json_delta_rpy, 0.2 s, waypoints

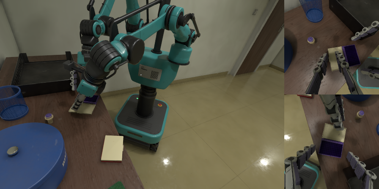R 645 -168 44, 36 10 -93, 27 -96 0, 104. L 744 -145 55, -5 -50 -86, -94 -26 20, 26. Camera 1098 168 435, -80 -16 -58, -29 95 14

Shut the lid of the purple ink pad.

{"right": {"position": {"x": 1.1, "y": 0.4, "z": -7.8}}, "left": {"position": {"x": 1.2, "y": 0.3, "z": -8.8}}}
